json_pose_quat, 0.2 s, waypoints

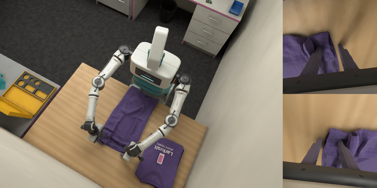R 637 -90 819, 0 32 -95, -100 -1 0, 48. L 633 90 819, 1 -31 -95, 100 0 1, 48. Base. Camera 865 214 2456, -39 -13 -91, -47 88 8
{"right": {"position": [0.637, -0.090, 0.819], "rotation": [0.114, -0.701, 0.695, 0.113], "gripper": 0.048}, "left": {"position": [0.633, 0.090, 0.819], "rotation": [0.115, 0.700, 0.697, -0.110], "gripper": 0.048}, "base": [0.000, 0.000, 0.000]}

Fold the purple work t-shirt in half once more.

{"right": {"position": [0.625, -0.091, 0.814], "rotation": [0.098, -0.698, 0.697, 0.128]}, "left": {"position": [0.621, 0.090, 0.814], "rotation": [0.094, 0.696, 0.700, -0.127]}}
